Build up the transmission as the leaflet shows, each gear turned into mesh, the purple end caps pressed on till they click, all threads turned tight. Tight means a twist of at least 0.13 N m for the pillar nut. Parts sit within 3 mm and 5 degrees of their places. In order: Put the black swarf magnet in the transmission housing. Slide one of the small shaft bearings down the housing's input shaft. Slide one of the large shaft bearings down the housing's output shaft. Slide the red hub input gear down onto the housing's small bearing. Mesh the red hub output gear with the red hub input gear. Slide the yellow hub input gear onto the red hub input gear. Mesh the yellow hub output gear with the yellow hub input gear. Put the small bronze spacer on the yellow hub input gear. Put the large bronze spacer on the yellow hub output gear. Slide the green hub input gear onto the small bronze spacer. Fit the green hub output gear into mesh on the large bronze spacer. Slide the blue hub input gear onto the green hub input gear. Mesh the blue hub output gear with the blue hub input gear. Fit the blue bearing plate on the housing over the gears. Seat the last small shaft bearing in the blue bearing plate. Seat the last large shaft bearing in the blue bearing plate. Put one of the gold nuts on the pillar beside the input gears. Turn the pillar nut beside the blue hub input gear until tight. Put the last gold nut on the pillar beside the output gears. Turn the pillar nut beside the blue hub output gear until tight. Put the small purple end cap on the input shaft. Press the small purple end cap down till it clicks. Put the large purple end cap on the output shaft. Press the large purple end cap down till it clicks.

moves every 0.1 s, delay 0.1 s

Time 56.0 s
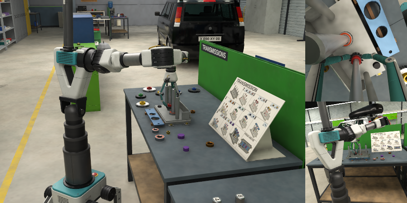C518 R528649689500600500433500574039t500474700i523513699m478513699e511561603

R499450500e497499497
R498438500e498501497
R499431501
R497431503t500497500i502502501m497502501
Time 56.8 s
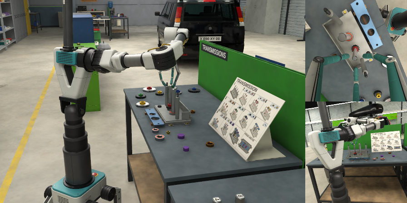C518 R527616692500600500433500574046t500470700i526515700m474515700e514564606

R485493552e533542568
R486498548e523526557
R487500541e514508543
R486502541e511504541
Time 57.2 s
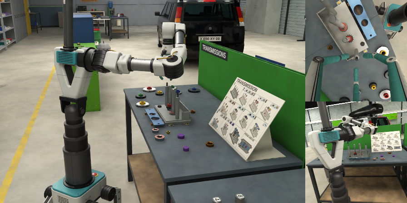C518 R524612708499600500433500574048t500470700i526515699m473515700e525578628

R484508550e510504548
R482514559e509502554
R481518565e507498555
R480520566e504493555
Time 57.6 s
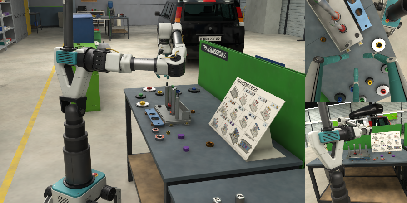C518 R519615723500600500433500574048t500470700i526515699m473515700e530579644

R480520566e501497556
R480521566e498495556
R480521566e495498557
R481522566e492500557
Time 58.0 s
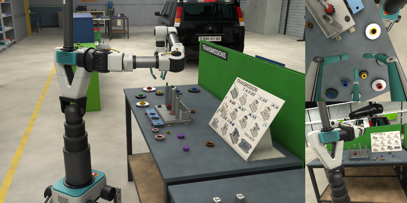C518 R514622745500600499433500574048t500470700i526515699m473515700e531578664

R480521566
R480521566
R480521566
R480522566
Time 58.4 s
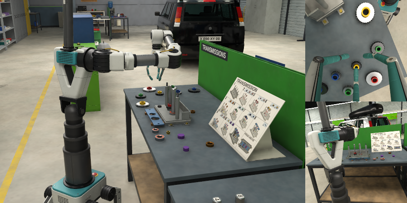C518 R508629767499600499433500574048t500470700i526515699m473515700e528578684

R480522565501501499500
R480522565
R480521566
R481523563
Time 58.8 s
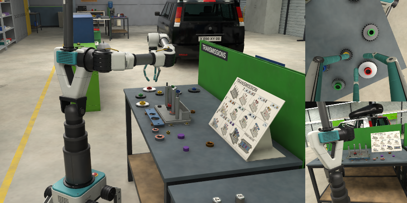C518 R502637789500600499433500574048t500470700i526515699m473515700e520580704

R483526556
R487529544
R491528530
R494523517
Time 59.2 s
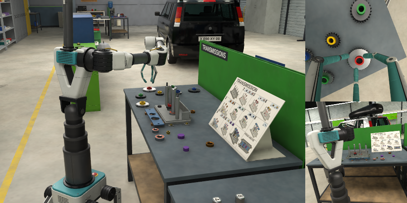C518 R497647810500600499433501574048t500470700i526515699m473515700e506583723

R497514507
hold
hold
hold
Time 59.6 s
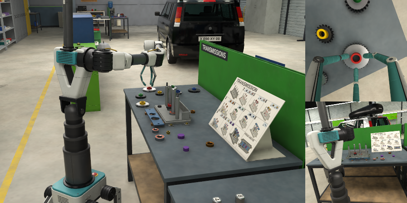C518 R496652813500600500433500575048t500470700i526515699m473515700e505585724

R498506499
R498514500
R498518499
R498516500
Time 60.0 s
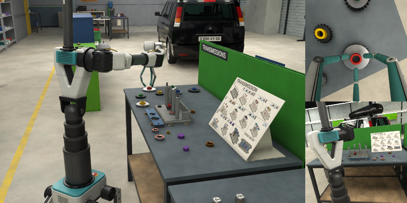C518 R496654813500600500433500574048t500470700i526515699m473515700e505586724

R498510499
hold
R499501499
Rt500503500i498499500m503498500
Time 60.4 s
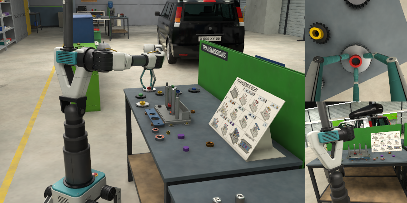C518 R496658813500600500433500574048t500470700i526515699m473515700e505588724

Rt500509500i493496500m508496500
Rt500504499i496498499m505497499
Rt500515495i481489494m519489494
Rt500527490i467481486m533480485
Rt500530489i465480484m537478483
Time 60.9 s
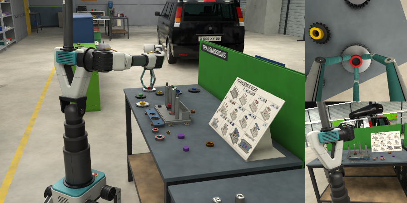C518 R496658813500600500433500575034t500477699i520511698m479512699e505588724

Rt500528490
Ri467482485
Rt500522493i473486489m530481488
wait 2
R500486496m529481488
R501474490
R505462476t500524492i470484488m532479486
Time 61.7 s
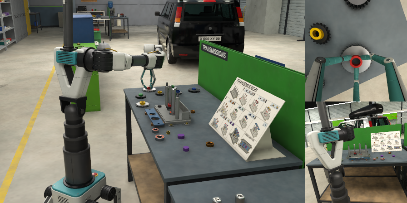C518 R496658813500600500433500574031t500478698i518510698m480513699e505588724

R508456461t500527490i467482485m537476482
R512456447t500530489i463479482m541474479
R514460440t500532487i462478480m543473477
R515462437
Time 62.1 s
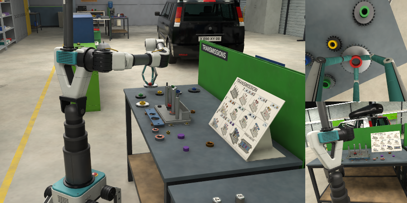C518 R500644798501600500433500575030t500479698i517510698m479512699e516583710

R514464436t500532488i462479481
R515466436
R515466436
R515466437
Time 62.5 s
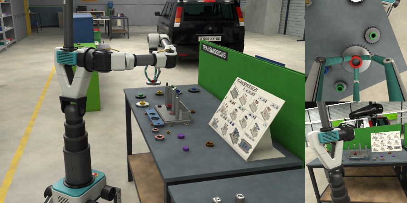C518 R505635780500600501433500574030t500479698i517510698m480513699e523581697

R515466437t500531488i461480480m543472477
R515466437
R515467436
R515466436
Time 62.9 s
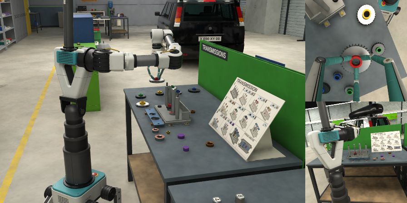C518 R510626759500600501433500574030t500479697i517510698m479513699e529578678

R515466436
R515466437
R514467436
R515471436
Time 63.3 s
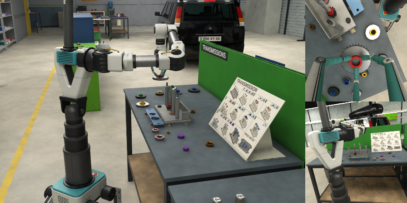C518 R515616738500600501433500575030t500479697i517511698m479513699e531575659

R515475434
R516481433
R516487431
R516491431
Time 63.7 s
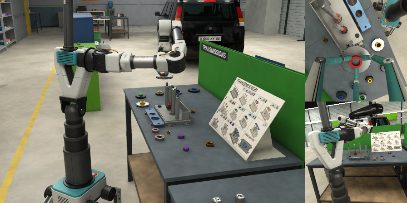C518 R521609717500600500433500575030t500479697i517511698m479513699e529574639

R516494430
R516494431e471501432
R516495431e467503435
R515496435e465501441
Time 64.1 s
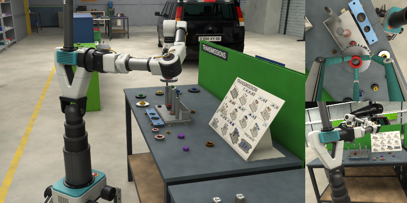C518 R526608694500600500433500574030t500479697i517511698m479513699e521573616

R514498440t499530489i461480480m543471477e463495445
R510499452e466489455
R507499464e471486465
R503499480
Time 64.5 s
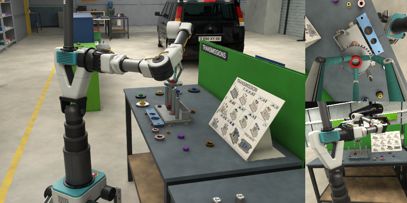C518 R531609673500600500433500574030t500479698i516511698m478512699e507571595

R501497491t499531489i463480481m543473477
hold
hold
hold
Rt499530489m544474477
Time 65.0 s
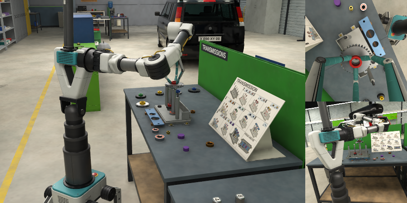C518 R532610671500600500433500574030t500479698i516511698m478512699e504570593

hold
hold
R497495500t499530489i464479481m545473476
hold
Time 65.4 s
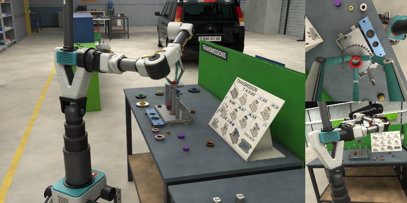C518 R532610671500600500433500574030t500479698i516511698m478512699e504570593

hold
R496502499e494494494
R495509499e489489489
R495515498e486483488
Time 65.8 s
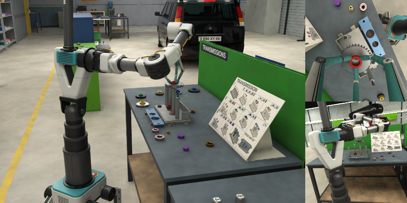C518 R532610671500600500433500574030t500479698i516510698m479512699e504570593

R496517499t499530489i464480482m545473475e486483488
R497524499500499500500t499530489
R498533499t499530489
R497546500500498500500t499530489i464481482
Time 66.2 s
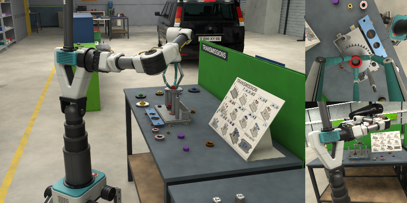C518 R531618671500600500433500574030t500479698i516510698m479512699e500564590

R497554500t499530489
R497556500501498500500t499530489m544473476e495503495
R497552500t499531489m543473477
R497542500t499531489i465483483
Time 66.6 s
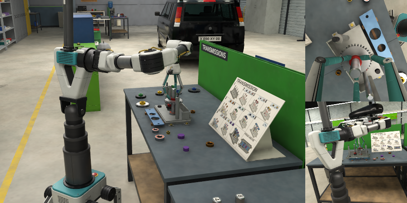C518 R531636671500600500432500573030t500479698i517509698m480513698e498563588

R497531500500499500500t499530489m544471475
R497522500t499530489
R497517500t499523492i473487488m534477483
Rt500508498i490496497m512492496
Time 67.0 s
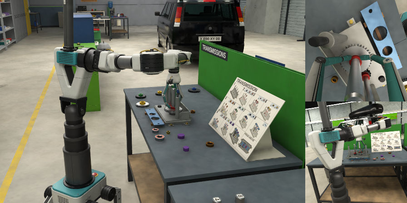C518 R531648671500600500431500572030t500478698i517509698m480513699e498564588

Rt500499500i501500500m500501500
Ri501501500m499501500
Rt500499500i502501500m499501500
Rt500499500i502501500m499501500
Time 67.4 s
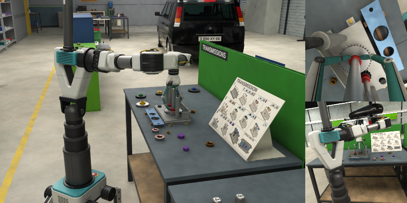C518 R531649671500600500431500572035t500475698i518510698m478514699e498564588

Rt500497500i503502500m497502500
Rm498502500
Ri502501500m499501500
Rt500499500i504503500m499500500
Rt500498501i504503501m499499500
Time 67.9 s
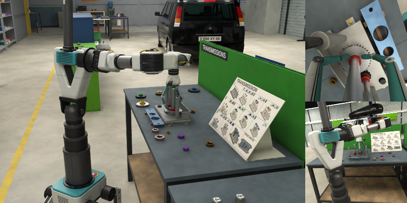C518 R531649671500600500431500572041t500472698i521512698m475516699e499564588

R500499499
Ri502501501
Rt500499500m499500500
hold
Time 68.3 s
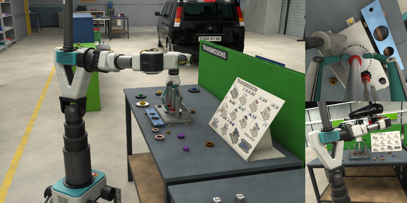C518 R531649671500600500431500572047t500470699i526515699m474515699e499564588

hold
R499486500
R499472500t500502500i498499500m501499500
R499453500t500503499i496498499m504498499e497501497
R498441500t500514496i482490494m518490495e499501499
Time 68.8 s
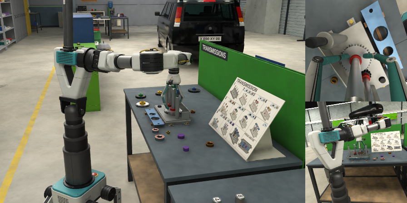C518 R531646671500600500431500572047t500470699i526515699m474515699e498564588

R498433500t500502501i499499501m502499501e501502500
R498430501t500509499i489494498m510494498e505500504
R497435505t500495502i508505503m493503502e510497510
R497444512t500496501e514492515
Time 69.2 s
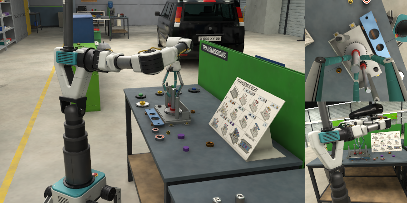C518 R531626671500600500431500572028t500478698i517510698m482511698e498564588

R495459526m493504502e521489524
R492473540m498501501e531498535
R490486554e541513548
R489495563
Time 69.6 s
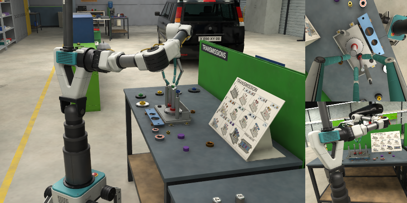C518 R530611677500600500431500572040t500474699i522513699m476514700e505562595

R489500567500501500500
R488503569
R487506569e534534574
R487509568e525522570
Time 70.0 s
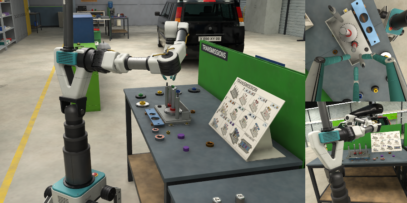C518 R527610698500600500431500573040t500474699i522513699m477513700e521573618

R487513567e518515564
R488518565500501499500e513511559
R489523565e509507553
R489526563e505504550
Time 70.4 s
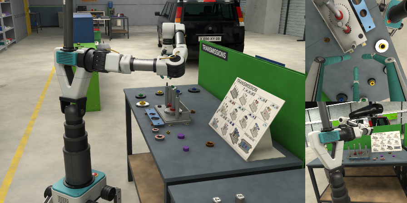C518 R524616723499600499432500573040t500474699i522513699m477513700e530580646

R488527562e502502549
R489528562e500502549
R489529563e498504550
R489529562
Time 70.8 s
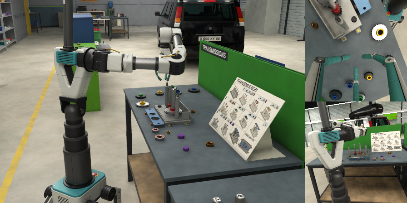C518 R521624742500600499432501574040t500474699i522513699m477513700e531581659

R489528562501501500500
R489528562
R489528562
R489530560
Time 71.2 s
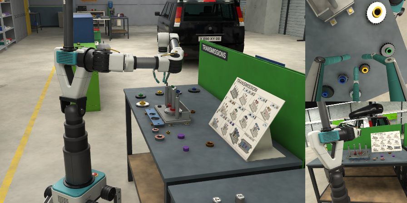C518 R518635765499600499433500574040t500474699i522513699m477513700e528584682

R490532554
R491534545
R494532531
R496526518
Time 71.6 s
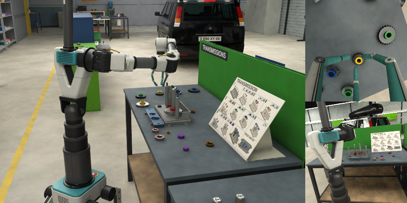C518 R516644781499600499433500574040t500474699i522513699m477513700e524587694

R498516508
R498507502501501499500
hold
R498499499
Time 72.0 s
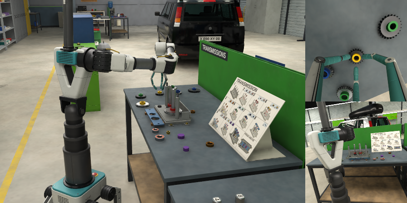C518 R515652786499600499433500574040t500474699i522513699m477513700e522590698

hold
hold
R498506499
R498514499
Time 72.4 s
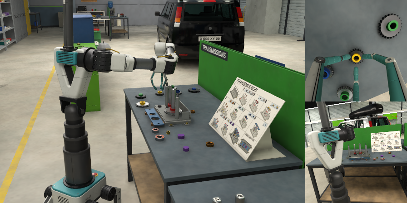C518 R515652786500600500434500575040t500474699i522513699m477513700e522590698

R498518499
R498517499
R498510500
hold
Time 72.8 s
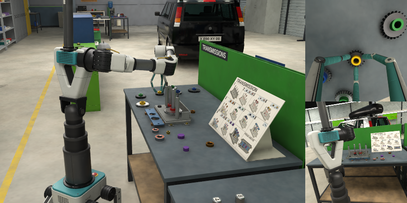C518 R515657786500600500434500575040t500474699i522513699m477513700e522592697

hold
Rt500503500i498498500m503499500
R499500499t500508500i493496500m508496500
Rt500502499i497498499m504498499
Rt500506498i491495497m510494497
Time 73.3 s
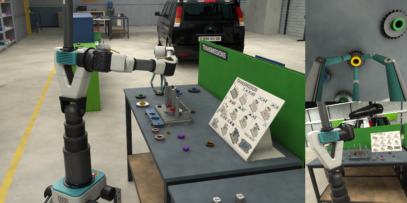C518 R515658786500600500434500575033t500478699i520511699m479512700e522593697

Rt500508498i490494497m511494497
Rt500509498i490494497m511494497
Rt500509498i489494497m511494497
Rt500509497i487493496m512493496
Rt500510497i486492495m514492495
Rt500511497i485491495m515491495
Rt500512496i483490494m516490494
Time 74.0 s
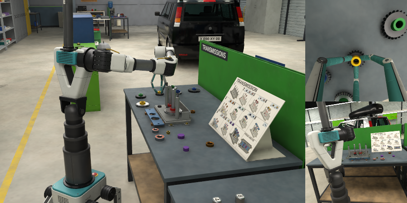C518 R515658786500600500434500575024t500481698i516509698m484509698e522593697

R499492498t500514496i482490493m518490493
R500480494i481489493m519489493
R501466484t500515495i480488492m520489492
R503456469t500516494i478487491m522487491
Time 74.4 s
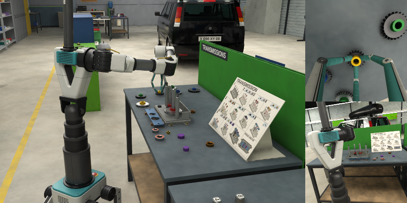C518 R515654784500600500434500575023t500482698i515509698m484509698e523591696

R505452455t500518494i477486490m523487490
R507454445t500518494i476486490m525486490
R507456441t500519494i474485489m526485489
R507459440t500520493i473484488m527484488
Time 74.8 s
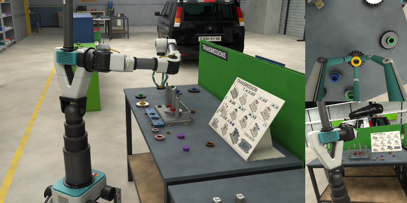C518 R517642771500600500434500575023t500482698i515509698m484509698e527587686

R507460439t500521492i472483487m528483487
R507460439
R508459439
R507459439
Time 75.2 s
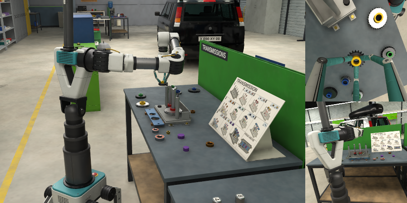C518 R520629751500600501434500575023t500483698i515509698m484509698e530583668

R507460439
R507460438
R508462438t500521493i471483487m529483487
R508466436
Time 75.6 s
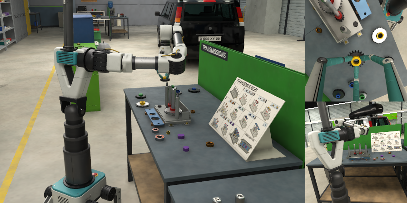C518 R523617731500600500434500575023t500483698i515509698m484509698e530578651

R508474433
R508483431
R508491431
R508496434
